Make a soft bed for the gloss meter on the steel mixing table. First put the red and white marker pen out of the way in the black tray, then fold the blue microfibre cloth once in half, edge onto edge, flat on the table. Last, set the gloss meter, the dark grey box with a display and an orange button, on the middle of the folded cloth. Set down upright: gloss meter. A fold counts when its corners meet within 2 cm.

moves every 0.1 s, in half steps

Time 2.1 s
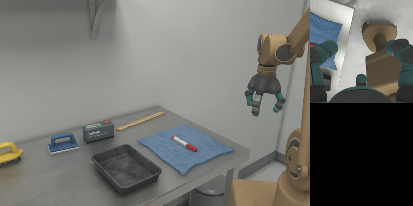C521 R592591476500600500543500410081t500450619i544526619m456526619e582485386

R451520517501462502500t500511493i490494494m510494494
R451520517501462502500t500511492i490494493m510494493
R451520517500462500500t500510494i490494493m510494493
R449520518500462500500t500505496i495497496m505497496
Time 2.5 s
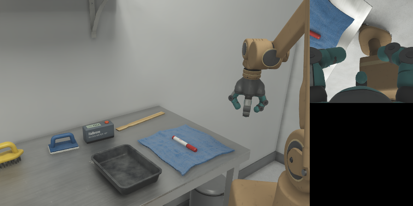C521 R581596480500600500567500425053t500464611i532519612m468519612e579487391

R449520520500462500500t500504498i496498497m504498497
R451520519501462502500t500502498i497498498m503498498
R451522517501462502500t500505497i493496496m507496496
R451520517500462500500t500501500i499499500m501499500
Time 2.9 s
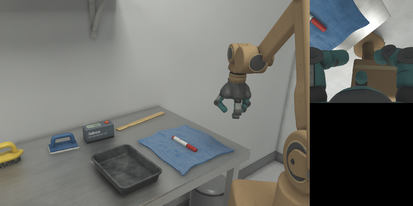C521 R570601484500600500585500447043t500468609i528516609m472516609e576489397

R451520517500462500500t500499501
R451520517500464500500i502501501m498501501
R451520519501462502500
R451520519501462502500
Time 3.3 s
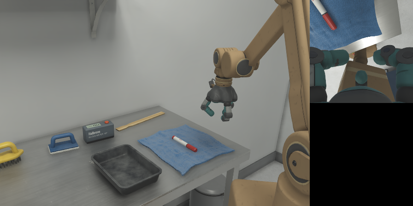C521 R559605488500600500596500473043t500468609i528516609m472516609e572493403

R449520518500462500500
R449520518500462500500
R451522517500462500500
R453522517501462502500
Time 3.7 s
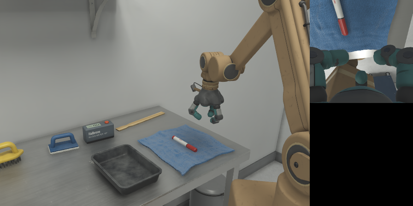C521 R550609491500600500600500498044t500468609i528516609m472516609e568497409

R453522517501462502500
R455524516500462500500
R459528515500462500500
R462532514500462500500
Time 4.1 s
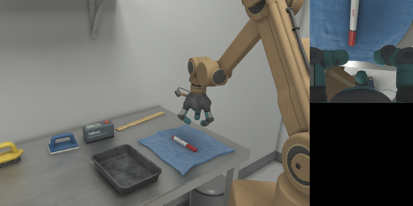C521 R539615495500600500596500530044t500468609i528516609m472516609e563501414

R466534513500464500500
R472536510500466500500
R479538508501468502500
R488532503501474502500
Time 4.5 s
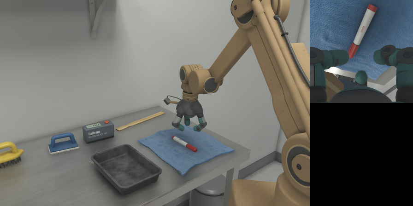C521 R533623497500600500585500553044t500468609i528516609m472516609e559507420

R494524502500482500500
R498512501
R500504500
hold
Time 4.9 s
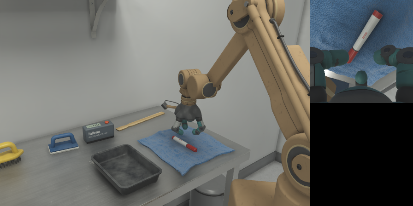C521 R532627498500600500580500560044t500468609i528516609m472516609e558509422

hold
R500512500
R501526502
R501540504
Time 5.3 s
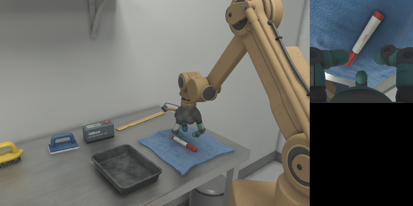C521 R532629498500600500580500560044t500468609i528516609m472516609e557511423

R501546504
R501540502
R500528500
R499514498
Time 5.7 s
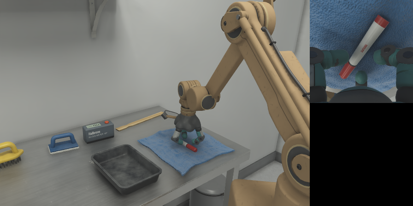C521 R532638498500600500580500560044t500468609i528516609m472516609e556516427

R500504500
hold
hold
R500500500501498502500
R500504500
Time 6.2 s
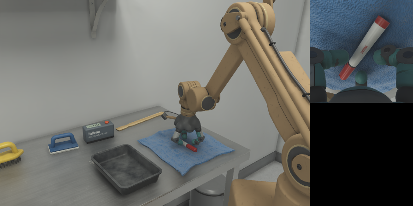C521 R532639498500600500580500560044t500468609i528516609m472516609e556516428

R500508500
R500510500
R499512498
R499512498
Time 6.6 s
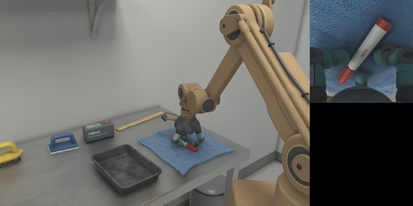C521 R532641498499600500580500560044t500468609i528516609m472516609e556518429

R500510500
R500510500
R500514500
R501500502
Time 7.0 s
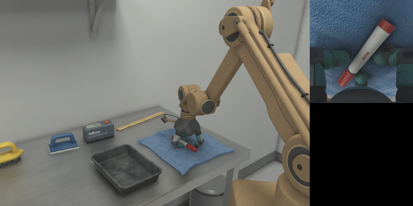C521 R532642498499600500580501560042t500469608i528516609m472516609e555519429

R501498502
Rt500498502
hold
hold
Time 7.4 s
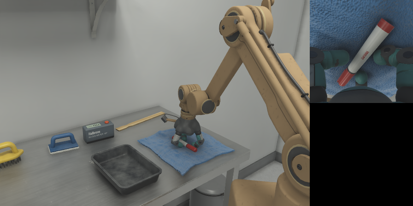C521 R532642498499600500580501560043t500468609i528516609m472516609e556518429

Rt500498502
Rt500500501i499499500m501499500
R500500500499500498500t500504500i496498500m504498500
R500498500t500504500
Rt500505500i496498500m504498500
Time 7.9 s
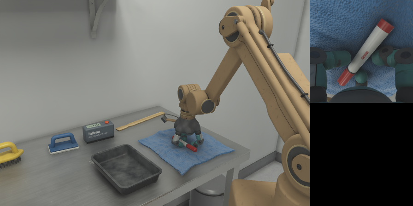C521 R532641498500600500580500560037t500471609i525514609m475514609e556518429

Rt500504500i496498500m504498500
Rt500505500i496498500m504498500
Rt500505500i496498500m504498500
Rt500505500i496498500m504498500
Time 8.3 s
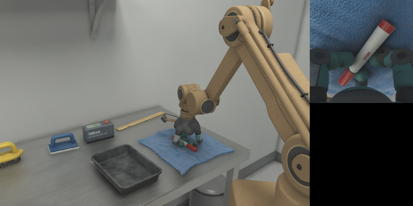C521 R532641498500600500580500560027t500477609i521512610m479512610e555518429

Rt500501501i495497501m505497501
Rt500499500i495497502m506497502
Ri494496502m507496502
Ri493496500m505497500
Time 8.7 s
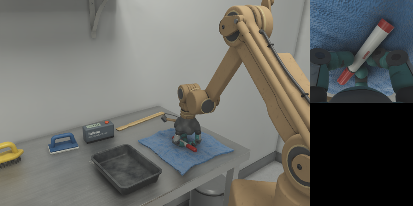C521 R532641498500600500580500560022t500476610i518510612m483510612e556518429

Rm501500498
Ri495497498
hold
Ri496498498
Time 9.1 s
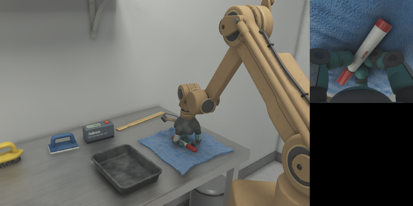C521 R532641498500600500580500560019t500475611i514508612m484509611e556518429

hold
hold
Ri499499499
Rt500504498i497498497m503498498
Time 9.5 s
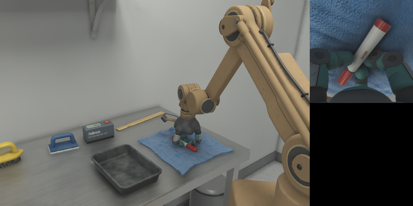C521 R532641498500600500580500560019t500475611i513508612m483510610e556518429

Rt500504497i495497496m504498497
hold
hold
R500482500
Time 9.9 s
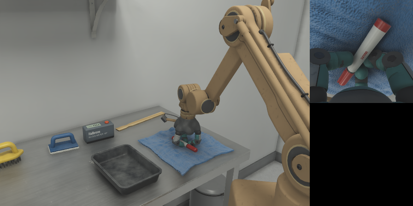C521 R532641498500600500580500560017t500475610i513507612m485508609e555518429

R500460500
R499432496
R491416490
R469420471
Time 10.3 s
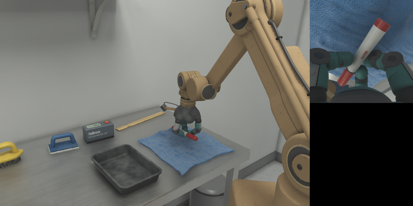C521 R530626497500600500580500560017t500475610i513507612m486508609e557510422

R446436452
R428464439
R419486431
R417498429
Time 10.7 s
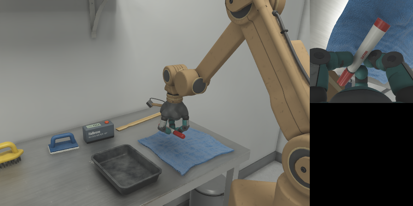C521 R515620484500600500580500560017t500475610i513507612m486508609e553503412

R417500429
R416500427
R416500427
R417498429
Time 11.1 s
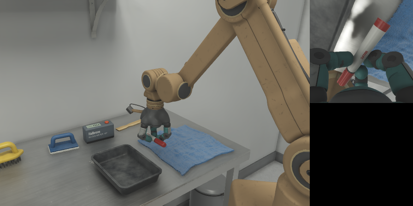C521 R499620470500600500580500560017t500475610i513507612m486508609e546501406

R417500429
R419504431
R424514433
R443534451
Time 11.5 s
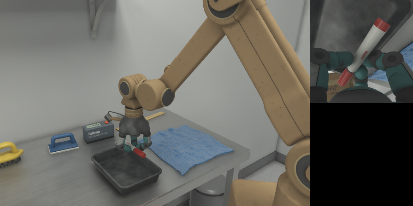C521 R480622454500600500580500560017t500475610i513507612m486508609e538502400

R465554468
R484562486
R495560495
R500546500
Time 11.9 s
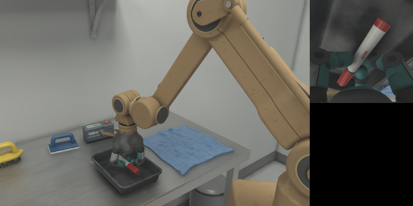C521 R477635451500600500580500560017t500475610i513507612m486508609e530509403

R502532501
R502524499
R502520499
R500512500
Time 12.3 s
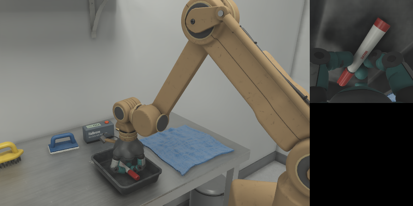C521 R477640451500600500580500560017t500475610i513507612m486508609e528513406

hold
hold
hold
Rt500502499i498499499m501500500
Rt500501500i499500500
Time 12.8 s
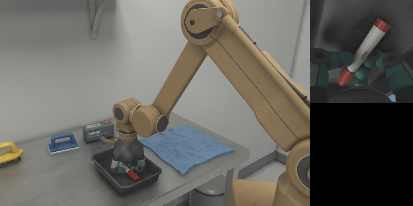C521 R477640451500600500580500560017t500475610i513507612m486508609e527513406

Rt500499500i501500500m499501499
hold
Rt500499499i501501500m498501499
Rt500499499m498501499
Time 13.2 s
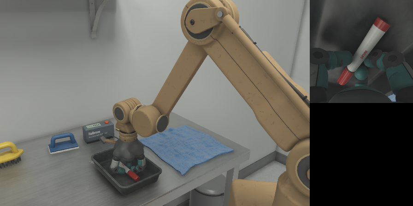C521 R477640451500600500580500560019t500473610i514508612m485509608e527513406

Rt500495500i506504498m495503500
Rt500492499i513508498m492505501
Rt500495500i512507497m492505502
Rt500499500i508504499
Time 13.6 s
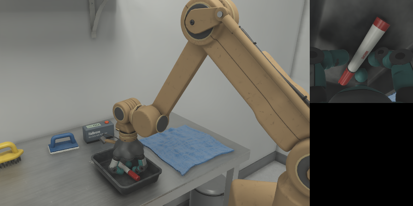C521 R477640451500600500580500560035t500467610i522513610m478512608e527513406

Rt500502500
Rt500503500
Rt500503500m499501500
hold
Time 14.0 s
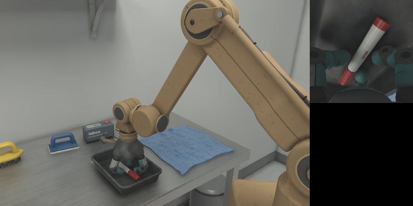C521 R477640451500600500580500560038t500470610i526515610m475514609e527513406

R500492500
R500480500
R502466499
R502452499
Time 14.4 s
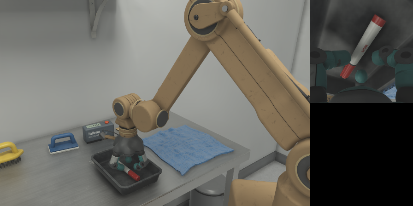C521 R477635451500600500580500560038t500471610i526515610m475515609e529511404

R500440500
R500428500
R500432500
R502446499
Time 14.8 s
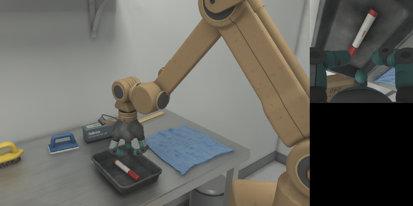C521 R477621451500600500580500560038t500471610i526515610m475515609e535503399

R500468500
R500486500
hold
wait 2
Rt500494505i505503505m495503505
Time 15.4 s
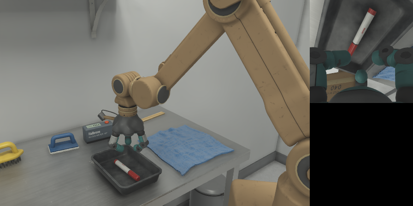C521 R477618451500600500580500560038t500471610i526515610m475515609e537501397

Rt500478513i518511513m481511513
Rt500460512i534520512m465520512
Rt500459505i537522505m462522505
Rm473515499
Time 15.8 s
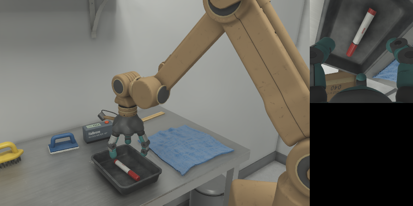C521 R477618451500600500580500560105t500436624i554531624m446531624e537501397

Rt500484496i516509496m484509496
hold
hold
Rt500501499i506503496m495503496
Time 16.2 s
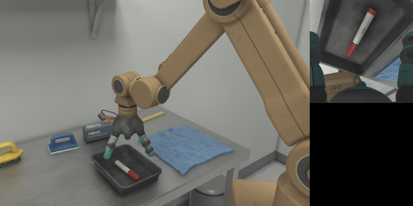C521 R477618451500600500580500560133t500420620i570540620m430540620e537501397

Rt500504500i496498502m504498502
Rt500506500i485491506m515491506
Rt500510501i490494505m510494505
Rt500511500i490494504m510494504
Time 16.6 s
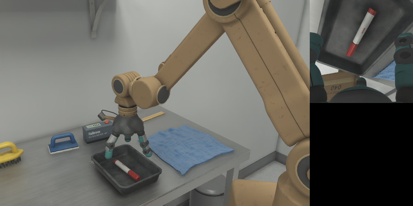C521 R477618451500600500580500560120t500427620i560535624m440535624e537501397

Rt500512500i490494503m510494503
Rt500510499m509495502
Rt500506499i491495502m509495502
Ri491495501m508495501
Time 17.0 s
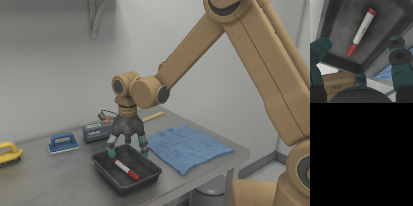C521 R477618451500600500580500560097t500440620i551529627m449529627e537501397

Ri491495501m507496501
Ri492495501m507496501
Ri493496500m507496500
R502500501500498500500i493496500m508496500
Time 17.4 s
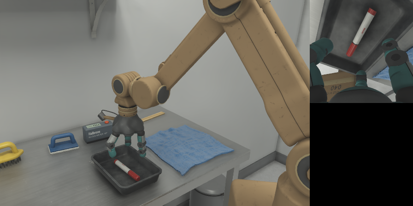C521 R477618451500600500580500560086t500441620i543525628m456525628e537501397

R516500504500494500500i493496500m510494500
R533500508500488500500i493496500m511494499
R555498512500478500500i493496499m510494498
R573498516500472500500i492495499m509495498
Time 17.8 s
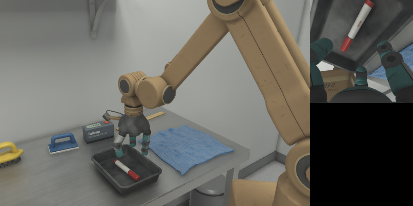C521 R484618452500600500574500568068t500441620i534520628m470518627e540499398

R586500518500466500500i493496499m508496498
R593500521500464500500i493496499m507496498
R595498522500462500500i493496498m507496498
R597500522499462498500i492495498m507496498
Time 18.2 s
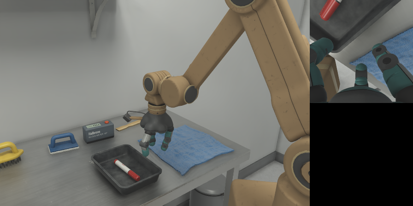C521 R503618457499600500554501584056t500441620i526515627m478513625e549496399

R597506522499460498500i493496498m507496498
R591512521500460500500i493496498m507496497
R573530518502462499500i492496497m507496497
R551548513501464498500i492495497m507496497
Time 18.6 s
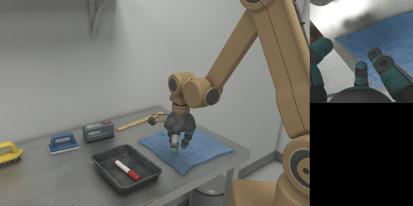C521 R522622461499600500527500596044t500441620i519511624m485508623e555495402

R527548507499474498500i492495496m506497497
R509536504499484498500i493496496
R502518499
R499506498500498500500
